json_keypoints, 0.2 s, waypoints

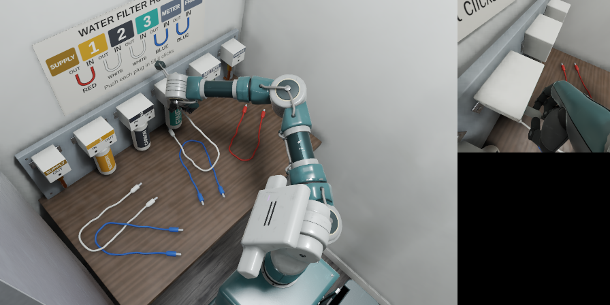R 674 -252 957, 33 26 -91, 2 -96 -27, 1, tips 13 35 105, 18 58 107, 6 45 63, -10 44 56, -22 42 51. Base. Camera 29 258 1916, 34 -45 -83, -71 -70 9
{"arm": {"points": [633.6, -282.9, 1066.0, 673.5, -242.0, 960.0, 673.8, -262.4, 954.3], "thumb": [12.5, 35.5, 104.9], "index": [18.4, 57.8, 107.4], "middle": [6.1, 45.3, 62.8], "ring": [-10.1, 43.6, 56.2], "little": [-21.7, 41.9, 50.9]}, "base": [0.0, 0.0, 0.000]}

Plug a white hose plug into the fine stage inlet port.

{"arm": {"points": [638.4, -281.6, 1067.1, 678.1, -240.6, 961.1, 678.7, -259.9, 955.7], "thumb": [20.5, 58.8, 90.2], "index": [23.5, 35.1, 90.2], "middle": [6.1, 45.3, 62.9], "ring": [-10.7, 43.5, 55.4], "little": [-21.2, 41.9, 51.0]}, "base": [-0.1, 0.0, 0.000]}
